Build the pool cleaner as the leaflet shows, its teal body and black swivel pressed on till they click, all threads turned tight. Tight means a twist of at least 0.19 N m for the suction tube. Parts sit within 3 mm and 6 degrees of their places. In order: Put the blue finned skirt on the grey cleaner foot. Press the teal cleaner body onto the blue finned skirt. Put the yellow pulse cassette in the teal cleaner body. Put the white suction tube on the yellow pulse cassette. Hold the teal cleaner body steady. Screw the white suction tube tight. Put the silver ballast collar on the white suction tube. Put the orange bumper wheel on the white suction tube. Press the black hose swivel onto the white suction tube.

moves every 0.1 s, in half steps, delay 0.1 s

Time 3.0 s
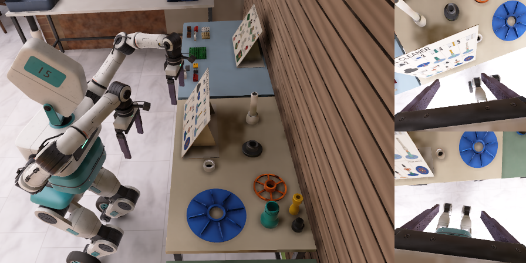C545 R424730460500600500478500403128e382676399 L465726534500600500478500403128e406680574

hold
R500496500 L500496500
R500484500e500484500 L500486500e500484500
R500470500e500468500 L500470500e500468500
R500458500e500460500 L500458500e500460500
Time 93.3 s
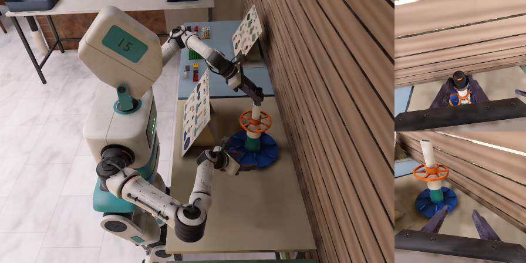C545 R541760460565560546557500418076e484702357 L557718513571571497495501400047e471678580

R500538602503486497500e539532576
R511538603503484497500e532534579
R524538599503484497500
R535536595503486497500
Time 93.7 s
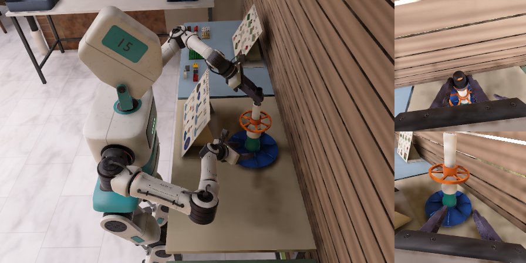C545 R540769483562558554566500425079e492709374 L557718513571571497495501400047e471678580

R539538592503486497500
R542540591503486497500
R543540583503488497500
R544538573502488498500
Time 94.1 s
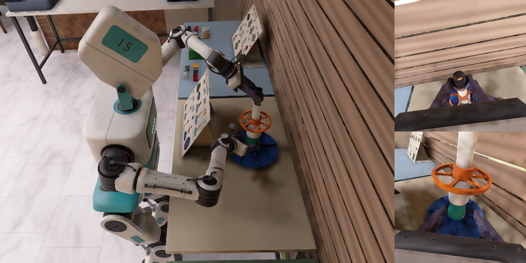C545 R550779506556555562574500433085e496716393 L557718513571571497495501400047e471678580

R536532553502492498500
R526522532502496498460 L500502500
R515512516502498498460 L500512502
R507502504500498498460 L499524504
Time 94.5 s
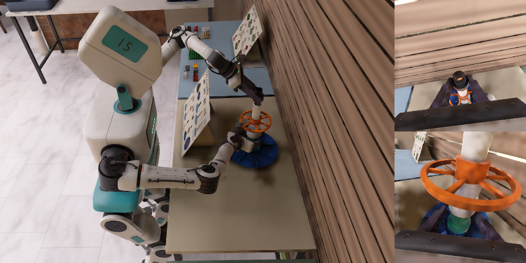C545 R556785517553553566578500437085e495720407 L557718513571571497495501400047e471678580

R502498498500500500500 L499528504
R500500498500500500460 L499528504
R500500498500500500490 L500526502
R500500498500500500490 L500522500
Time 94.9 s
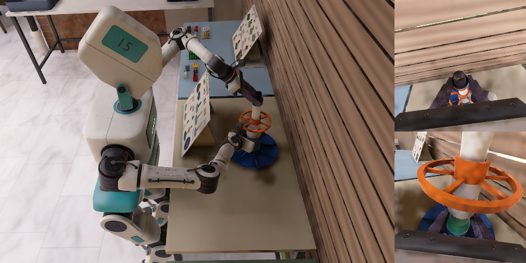C545 R557785517553553566578500438059e495720408 L556724514571571497495501400047e470681581

R500500498500500500490 L500522500
R500498498 L500522500
R500486498 L500508502
R500472500 L500494502
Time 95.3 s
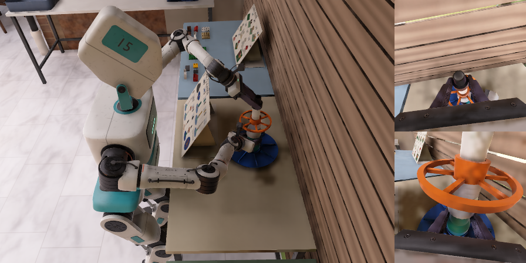C545 R557785517553553566578500437058e495720408 L556729514571571496494500400047e471683582

R500464502500500498500 L500498502502500502500
R501458506503498497500 L498512502
R503458507504498493500 L496528501503498505500
R503458507 L495538503502498509500
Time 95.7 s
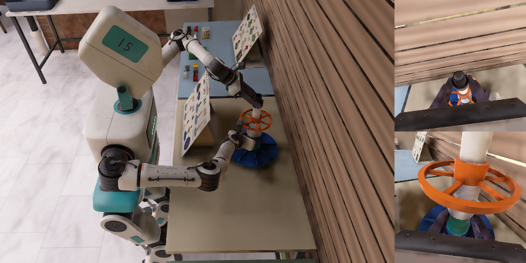C545 R557782517553554566578500437058e496716408 L557727515571570496494500400047e470683582

R501458506 L495540503
hold
R501474504 L492528500503500507500
R502488502501500496500 L492514498503500505500
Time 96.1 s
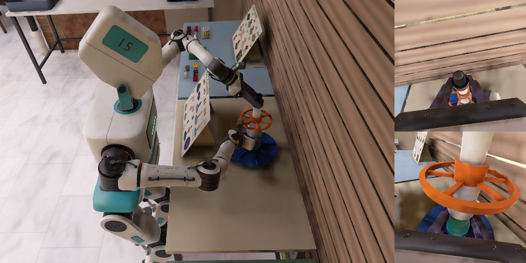C545 R557781517552554566578500438057e496716408 L557727515571570496495500400047e470683582

R500498498 L495506497502500502500
R499504496498502500500 L495498497
R499504496
L497494497
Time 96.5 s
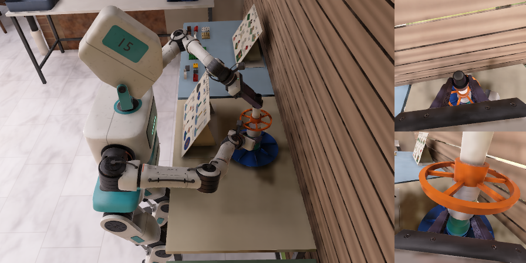C545 R557782518553552567578500438057e496718407 L557727515571570497495500400047e471683582

R499502496498500502500
L498492498
hold
R498504498
